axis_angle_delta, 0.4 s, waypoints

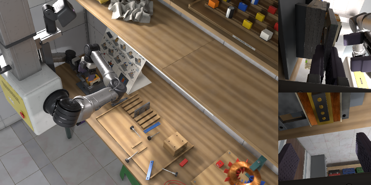R 400 161 147, -34 2 -94, -5 -100 0, 94. L 447 255 69, -5 -100 -3, -1 -3 100, 8. Base. Camera -344 -1048 1544, 47 47 -74, 73 -68 3

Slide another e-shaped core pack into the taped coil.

right position: 0.0 0.0 0.0
left position: 0.0 -0.6 0.1; rotation: -1.00 0.07 -0.02 0.3; gripper: 0.0
base: 0.0 0.0 0.0
